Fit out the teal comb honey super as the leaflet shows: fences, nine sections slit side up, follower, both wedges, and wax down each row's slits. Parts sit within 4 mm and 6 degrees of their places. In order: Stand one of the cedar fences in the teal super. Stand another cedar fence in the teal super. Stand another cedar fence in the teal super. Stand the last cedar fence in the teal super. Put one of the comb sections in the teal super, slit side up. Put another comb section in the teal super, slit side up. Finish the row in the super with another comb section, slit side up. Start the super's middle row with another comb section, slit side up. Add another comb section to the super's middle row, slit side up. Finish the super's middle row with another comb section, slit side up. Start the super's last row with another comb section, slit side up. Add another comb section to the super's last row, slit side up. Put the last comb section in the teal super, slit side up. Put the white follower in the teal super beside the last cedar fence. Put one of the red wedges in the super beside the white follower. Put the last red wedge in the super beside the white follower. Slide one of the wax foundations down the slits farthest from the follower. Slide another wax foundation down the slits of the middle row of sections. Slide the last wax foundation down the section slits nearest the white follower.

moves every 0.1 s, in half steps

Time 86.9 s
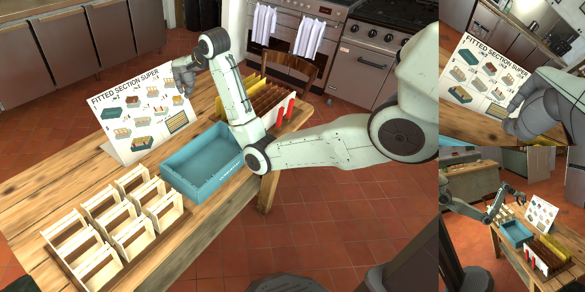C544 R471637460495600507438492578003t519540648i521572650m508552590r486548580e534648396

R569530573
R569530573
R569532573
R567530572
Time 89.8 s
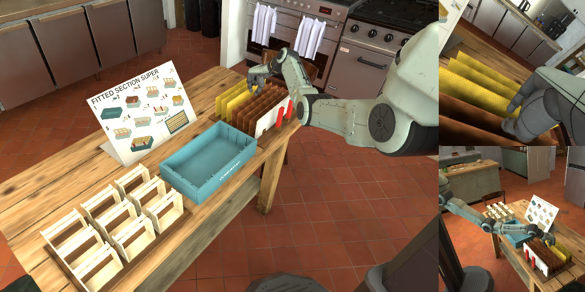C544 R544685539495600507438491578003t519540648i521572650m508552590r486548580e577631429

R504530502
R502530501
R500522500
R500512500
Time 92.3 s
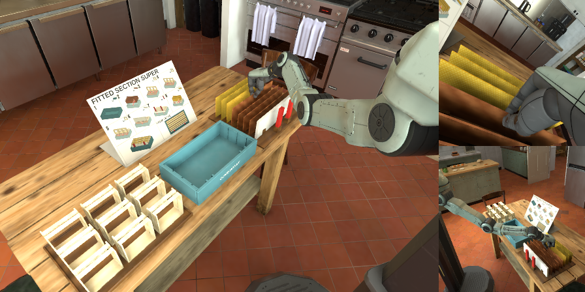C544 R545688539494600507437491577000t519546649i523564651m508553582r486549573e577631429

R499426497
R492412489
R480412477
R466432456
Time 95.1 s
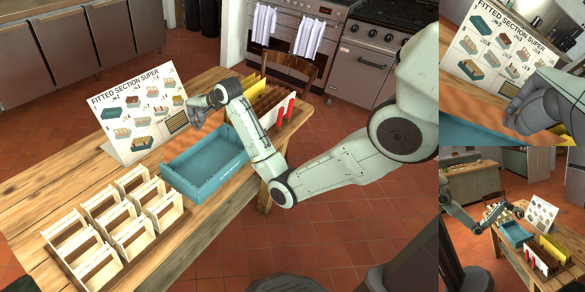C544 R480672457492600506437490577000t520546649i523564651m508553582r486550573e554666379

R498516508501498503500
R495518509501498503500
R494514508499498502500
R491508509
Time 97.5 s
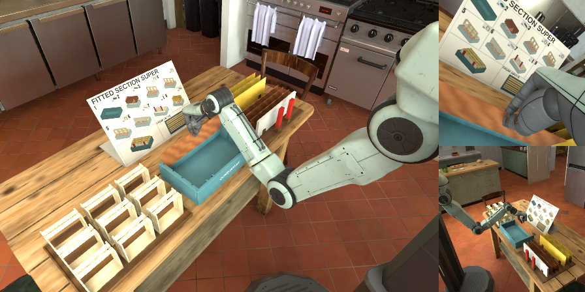C544 R477684462497600507437492578000t520546649i523564651m508553582r486550573e553666379

R501546498
R500532500500500500500
R500518500
R500510500
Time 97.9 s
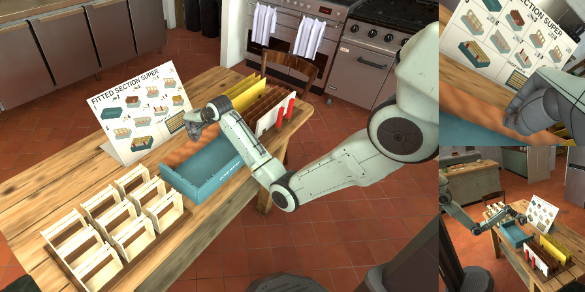C544 R477692462497600507437493578000t520546649i523563651m508553582r486550573e555667377

R500504500
hold
hold
R500500500t501504499i500496499
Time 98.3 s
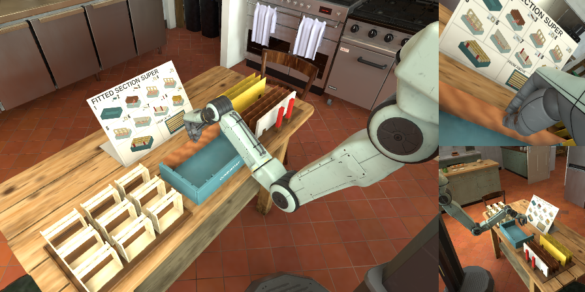C544 R477692462497600507437492578000t520546649i523564651m508553582r486550573e555667377

Rt500501500i500499500
Rt500499500i500500499
Ri500501500
Rt500499500i500502500
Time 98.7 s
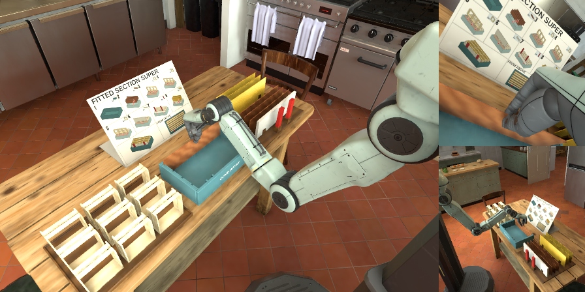C544 R477692462497600507437492578000t519543649i523562650m508553582r486550573e555667377

Ri499507501
Rt501498499i499509501
Rt500494499i498515500m500500502r500500502
Rt500493499i498514499m500499505r500499504
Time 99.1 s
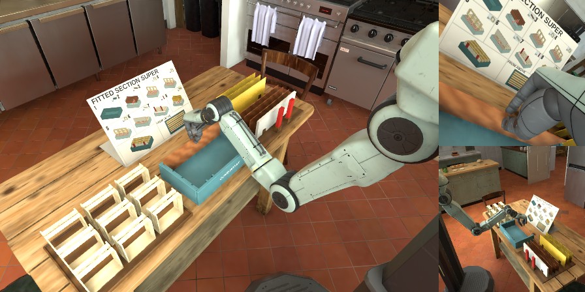C544 R477692462497600507437492578001t520541649i522568652m508553582r486550573e555667377

Rt500497500i499507498m500499506r500499505
Ri500501499m500500503r500499504
Rt500502500i500498500m500500503
hold
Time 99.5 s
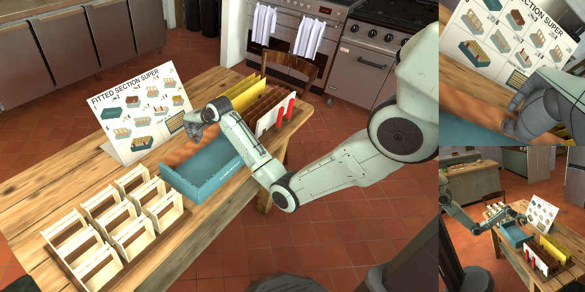C544 R477692462497600507437492578006t519538649i521574650m508552589r486548579e555667377

Rr500500501
hold
hold
R500486500
R500470500
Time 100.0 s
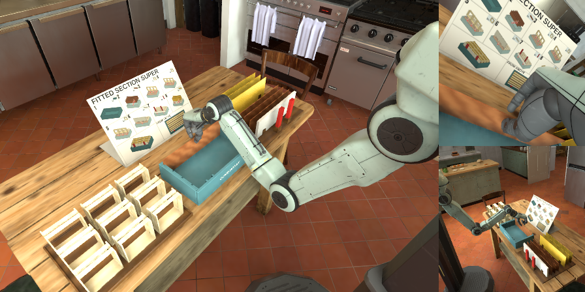C544 R477690462497600507437492578005t519539648i521574650m508552589r486548580e554667377

R500450500
R501440498
R500446500
R500464500
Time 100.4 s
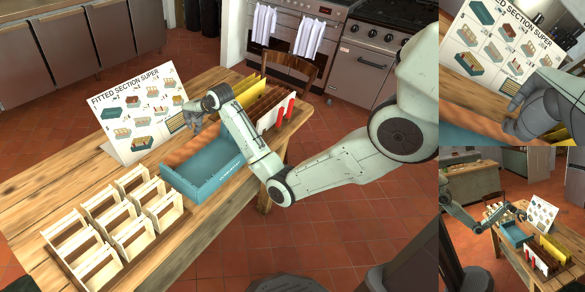C544 R477679462497600508437492578005t519539648i521574650m508552589r486548580e552665380

R500480500
hold
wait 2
Rt500498501i500503501m500500501
Rt500488503i500514503m499501514
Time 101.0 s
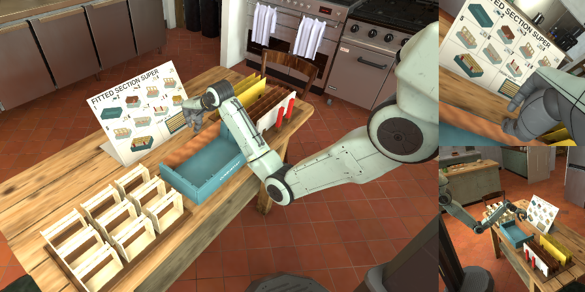C544 R477678462497600507437492578005t519538649i521574650m508552590r486548580e551664381

Rt500470503i503532503m498512537
Rt501461500i507541499m497544554
Rt501462496i506532497m500569543
Rt500475496i507520496m502559521
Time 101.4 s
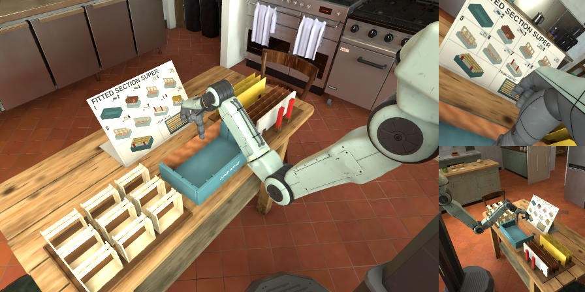C544 R477678462497600507437492578099t520495649i527619651m506606650r486548580e551664381

Ri504509498m503529502
Rm502511499
hold
R504500504t500503501i500494501m500496501
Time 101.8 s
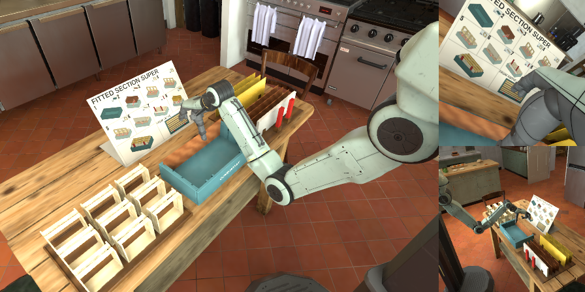C544 R477678462497600507437492578115t519487647i530625649m508625650r486548580e551664381

R511500510t500507501i500490501m500490500
R520500519t500510501i500489500m500488500
R530500529t500510501i500490500m500489500
R538500540t500510500i500490500m500490500
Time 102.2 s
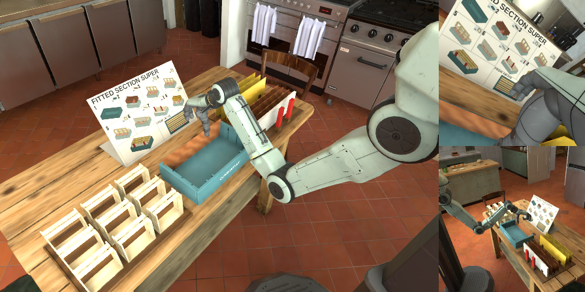C544 R482678467497600507437492578093t519498649i530611650m508611650r486548580e553664383

R549500549498498499500t500510500i500490500m500489500
R555500555498496499500t500510500i500490500m500489500
R559498557498494499500t500510500i500490500m500489500
R561498558498494499500t500510500i500489500m500489500
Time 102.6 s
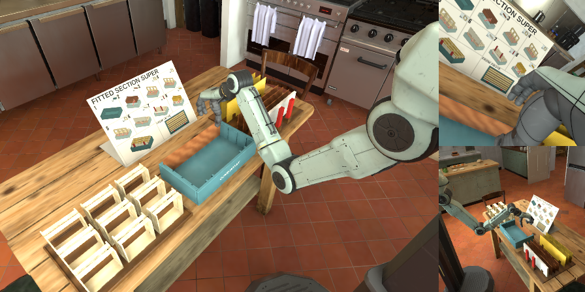C544 R494678479497600506434494575067t519511649i530597650m508597650r486548580e557662389

R561500558498496499500t500509500i500489500m500489500
R558500558498496499500t500509500i500489500m500489500
R558500558498494499500t500510500i500489500m500489500
R560498559500494500500t500510500i500489500m500489500
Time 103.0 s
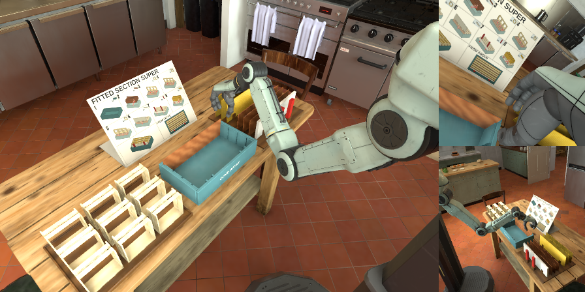C544 R507678492498600504431496573041t519523649i530583650m508583650r486548580e561659398

R561500558500494500500t500510500i500489500m500489500
R559500557498496499500t500510500i500494500m500495500
R559500557498496499500t500511500i500495500m500496500
R558498558499494497500t500502499i500497499m500498499
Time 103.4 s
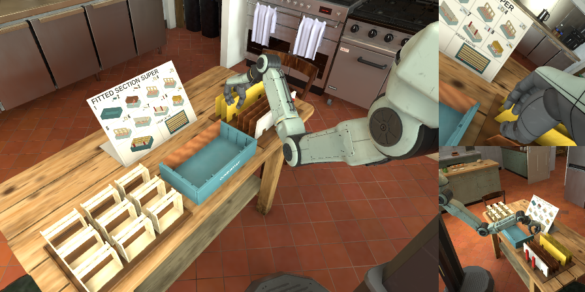C544 R521678505498600502428497570020t519535649i530574650m508574650r486548580e566653407

R558498558499494497500t500503499i500496499m500496499r500501497
R561498558500496500500t500503500i500499500m500499500r500501500
R561500558500496500500t500502500r500500501
R559500557498494499500t500504499i500499500m500499500r500500499
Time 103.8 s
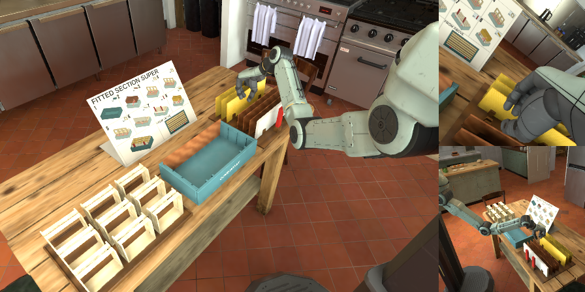C544 R534678518499600501425498567016t520537649i530572650m508573650r486549579e572645417

R558500558498494499500t500502500i500501500m500501500r500499501
R558504558i500501500
R555510555m500501500
R549518545
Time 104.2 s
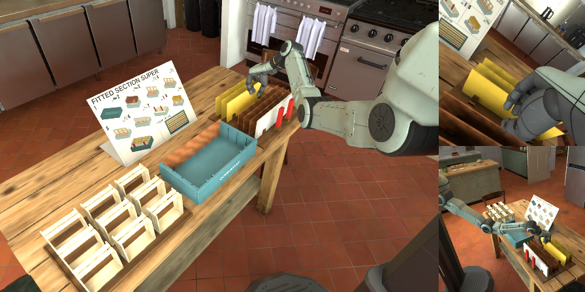C544 R545679529499600500424499565015t520539649i530573650m508573650r486548580e578633428

R538526535503500499500
R524530523
R510526512
R503516504
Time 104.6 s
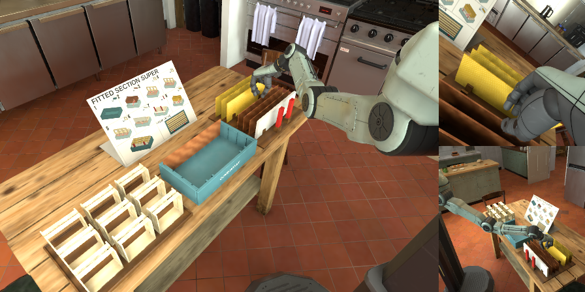C544 R551685534499600500424499565015t520539649i530573650m508573650r486548580e581626432

hold
R498502499
hold
hold
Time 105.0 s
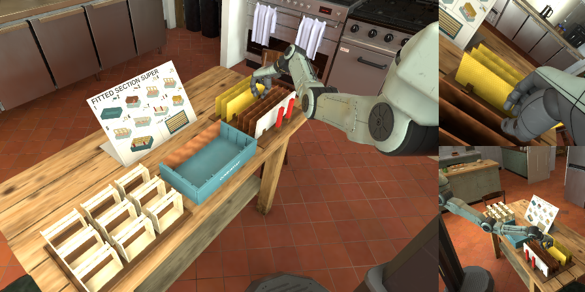C544 R551686534499600501424499565015t520539649i530573650m508573650r486548580e580627432

R498510504
R497522505
R496530503
R500530500
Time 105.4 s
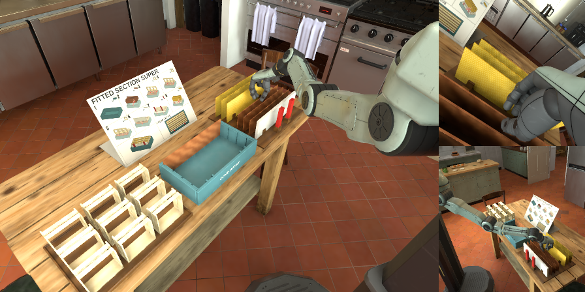C544 R550691535499600500424499565015t520539649i530573650m508573650r486548580e580625433

R500522500
R500512500
R500504500
hold
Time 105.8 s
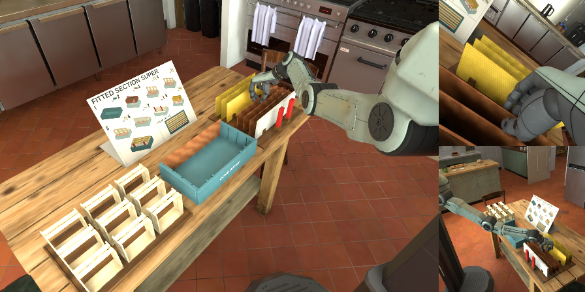C544 R550693535499600501424499565015t520539649i530573650m508573650r486548580e580624434

hold
Rt500502500i500498500m500499500
R501500498t500505500i500495500m500495500
R504500497t500505500i500495500
R504500497t500505500i500494500m500495500
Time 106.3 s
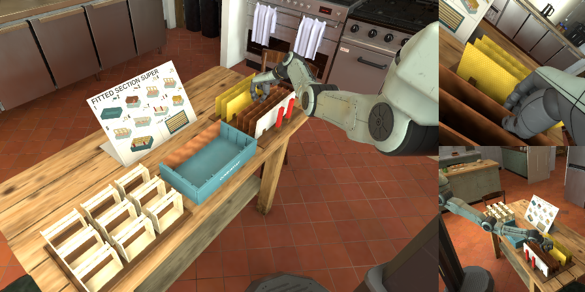C544 R551694535499600501424499565006t520544649i530568650m508569650r486548580e580625433

Rt500505500i500494500m500495500
Rt500504500i500494500m500495500
Rt500501500i500498500m500495500
Rt500504498i500498498m500500499r500501499
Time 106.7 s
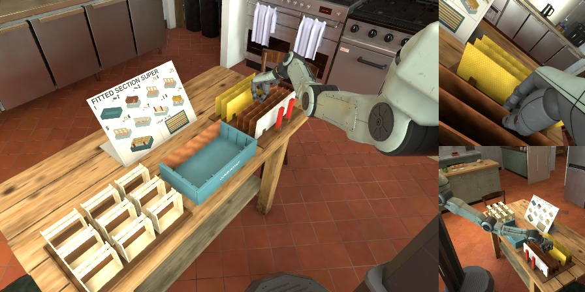C544 R551693534499600501424499565000t520545649i531564651m508564650r486548580e580625433

Rt500508497i499497498m500499498r500500497
Rr500500496
R500498500i499496499m499498499
R500486500t501506498r500500496
